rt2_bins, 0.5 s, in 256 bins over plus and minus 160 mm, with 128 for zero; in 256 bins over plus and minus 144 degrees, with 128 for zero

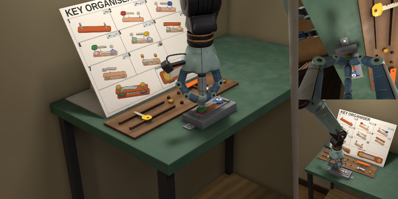R 413 -220 51, 1 0 -100, 70 -72 1, 8, tips 0 -12 132, 11 6 133, -10 6 132. Base. Camera -171 484 495, 67 -61 -43, -70 -71 -6

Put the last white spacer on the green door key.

0 127 128 119 128 128 128 255 128 128 128 128 128 128 128 128 128 128 128 128
